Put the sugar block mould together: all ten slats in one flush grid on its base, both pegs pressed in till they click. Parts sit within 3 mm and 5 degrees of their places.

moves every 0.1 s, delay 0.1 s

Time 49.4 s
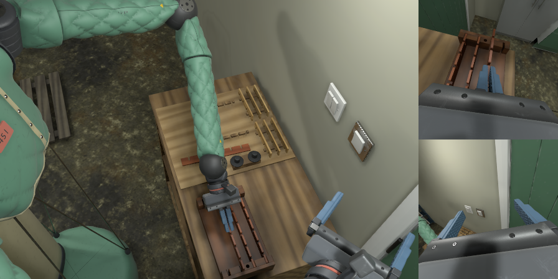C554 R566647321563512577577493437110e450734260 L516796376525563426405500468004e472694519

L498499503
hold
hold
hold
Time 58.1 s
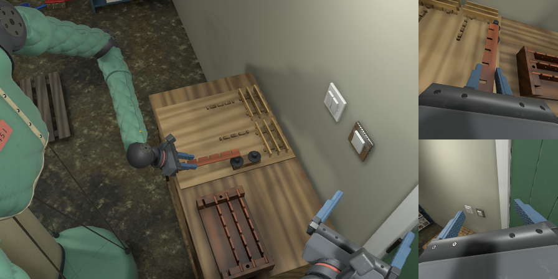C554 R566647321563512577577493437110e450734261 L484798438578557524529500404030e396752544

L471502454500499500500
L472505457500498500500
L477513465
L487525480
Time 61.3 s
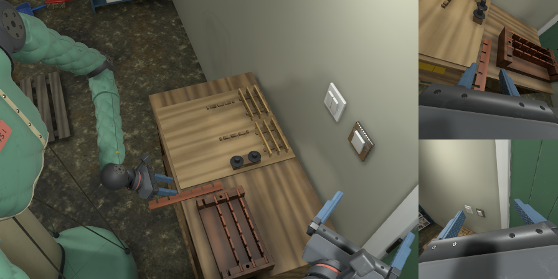C554 R566647321563512577577493437110e450734261 L469799417582556513530477407050e390766530

L494499504482500494500e487488519
L495498505482500494500
L495498505482500494500
L495498505482500494500
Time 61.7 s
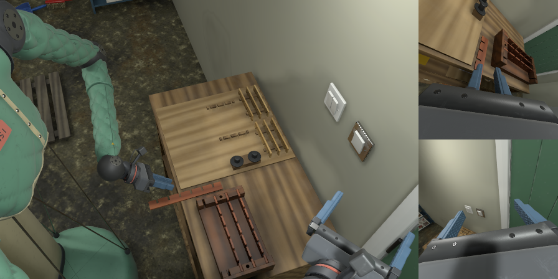C554 R566647321563512577577493437110e450734261 L467799419586551498527451417026e383761538

L495498505482501494500
L495498505482501494500
L495498505482500494500
L494497505482500493500
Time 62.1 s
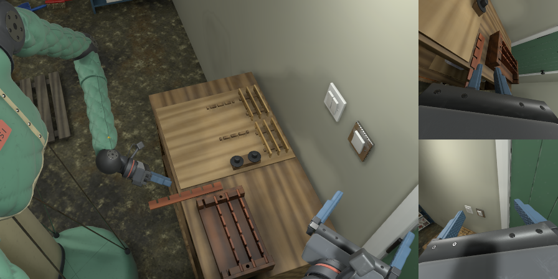C554 R566647321563512577577493437110e450734261 L465798421590541486522429433026e374756545

L494497505482500493500
L495497506482500494500e487494507
L495497505482500494500e489495506
L495497505483500494500e488496504
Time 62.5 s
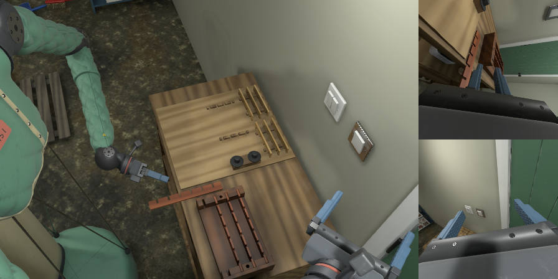C554 R566647321563512577577493437110e450734261 L463798423593528476515412455026e366753549

L494497505483500494500e488497503
L494497506482500493500
L494497506482500493500
L494505506483501494500
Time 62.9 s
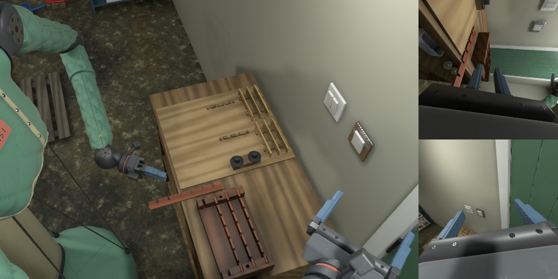C554 R566647321563512577577493437110e450734261 L461797425595512471507402480026e360752551

L495520505485501495500
L497534504488500496500
L498545502e505517484
L505541499
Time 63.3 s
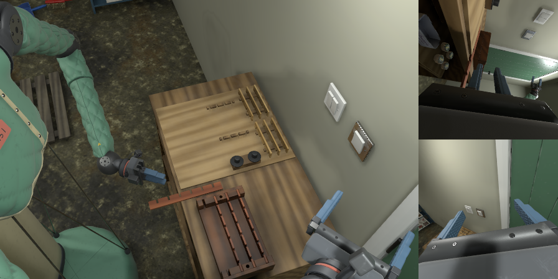C554 R566647322563512577577493437110e450734261 L460807427595500469500400500026e357754548

L516528495
L520514493
L517505495
L510500497
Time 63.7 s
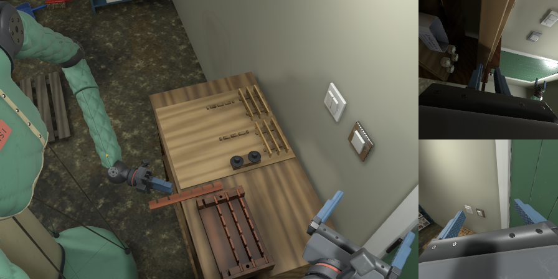C554 R566647321563512577577493437110e451734261 L466818425595500469500400500026e361761542

hold
hold
hold
hold
L502498494
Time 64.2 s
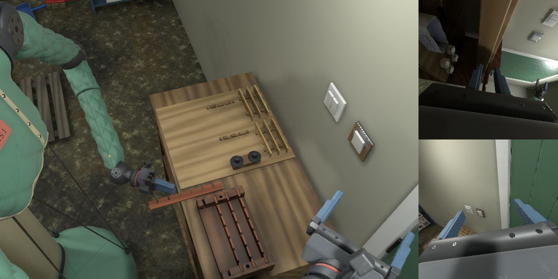C554 R566647321563512577577493437110e450734261 L468818424595500469500400500026e362762541

L504498487499499499500
L504498486
L503499488500500500500
L501499494
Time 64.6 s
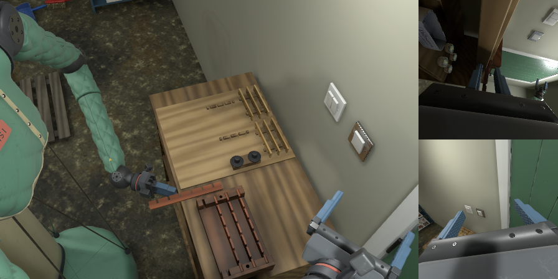C554 R566647321563512577577493437110e450734261 L469818420595499470500400501026e363765537

hold
hold
L499499500500500500474
hold
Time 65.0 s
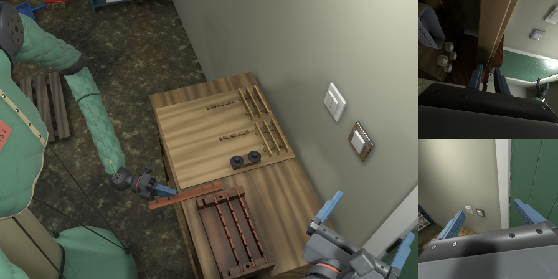C554 R566647321563512577577493437110e450734261 L470818418595500469500400500026e363765536

hold
hold
L499497501
L499488501
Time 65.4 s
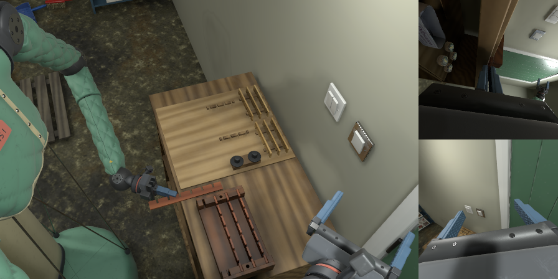C554 R566647321563512577577493437110e450734261 L470818418595500469500400500004e363766536

L499477501
L499462500e502491511
L499451500e503488514
L500444500e504487515
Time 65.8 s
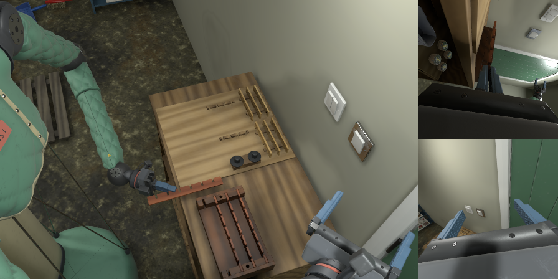C554 R566647321563512577577493437110e450734261 L470804418595501469501400500004e363762541

L500445499501502500500
L503456495505506501500
L507469491510511502500
L509483488512513502500
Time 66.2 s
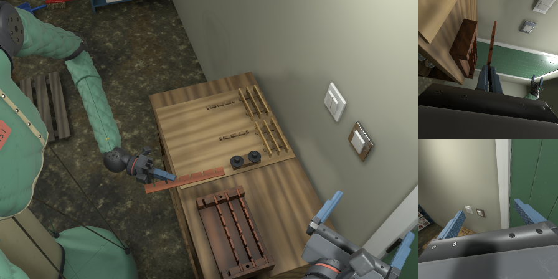C554 R566647321563512577577493437110e450734261 L471786417593504464502400495004e364757546

L509494488513514502500
L509500488513514502500
L509501489514514501500
L509501489514514500500e541479510
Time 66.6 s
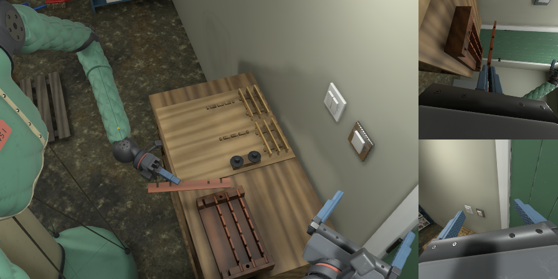C554 R566647322563512577577493437110e450734261 L475784411584515448501403475004e376750551

L508501489513514500500
L508501489514514500500
L508501489514514499500
L509501489514514498500
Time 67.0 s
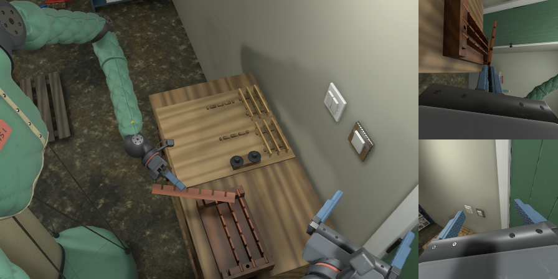C554 R566647322563512577577493437110e450734261 L479785406572526436494410456004e392741555

L509501490513514498500
L508500490513514497500
L508500490513514496500
L508500490513514496500
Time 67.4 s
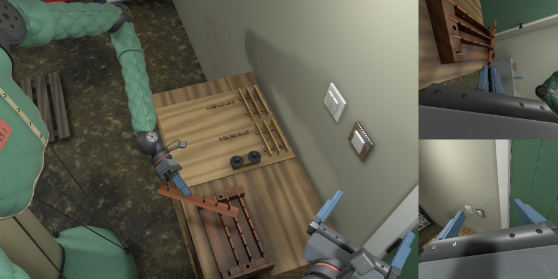C554 R566647322563512577577493437110e450734261 L483786402560536429479421442004e411730556

L508500490513514495500
L508500490513514494500
L508500490512514494500
L509500491512514493500
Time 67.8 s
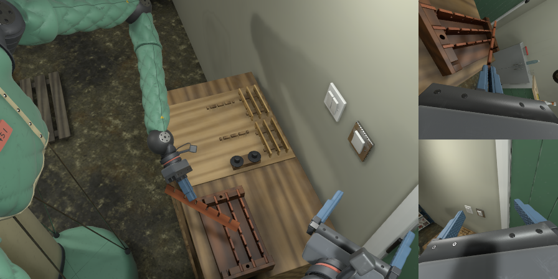C554 R566647322563512577577493437110e450734261 L487787398548545425460435435004e430716553

L509500491512514493500
L509500491511514492500
L509500491511513492500
L509499491510513491500
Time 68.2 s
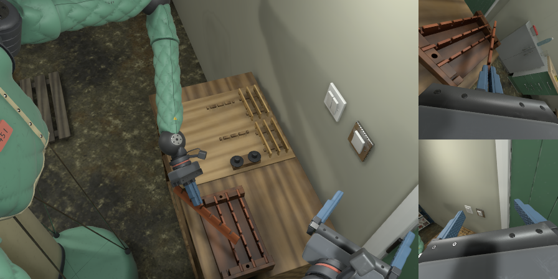C554 R566647321563512577577493437110e450734261 L491787394539553424440452436004e448701546

L509498490510514490500
L508500491509514490500
L509500492509513490500
L509499491508513489500
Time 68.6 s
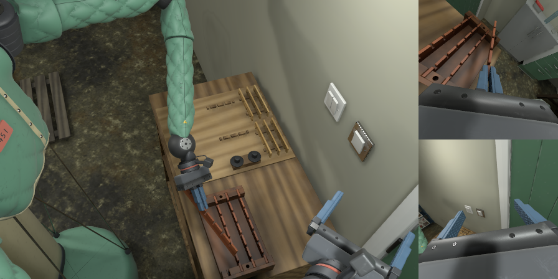C554 R566647321563512577577493437110e450734261 L496788389532558425422470444004e462687536

L510498491507514489500
L510499491507514488500
L509501492506513488500
L507509494505510490500
